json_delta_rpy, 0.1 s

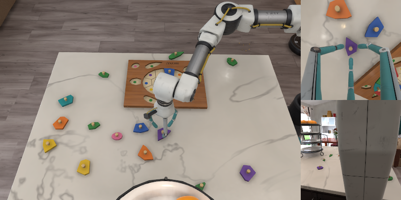R 233 -845 45, 0 0 -100, -100 -3 0, 50, tips 0 -31 200, 27 16 199, -27 16 199. Base. Camera 796 -926 1013, -60 3 -80, 6 100 0

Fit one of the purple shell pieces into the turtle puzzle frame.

{"arm": {"position": {"x": 0.4, "y": 0.5, "z": -6.3}, "rotation": {"roll": 0.0, "pitch": 0.2, "yaw": 0.0}, "grip": 0.23, "thumb": {"thumb_x": 0.0, "thumb_y": 5.5, "thumb_z": 0.0}, "index": {"index_x": -4.1, "index_y": -2.5, "index_z": 0.0}, "middle": {"middle_x": 4.1, "middle_y": -2.5, "middle_z": 0.0}}}
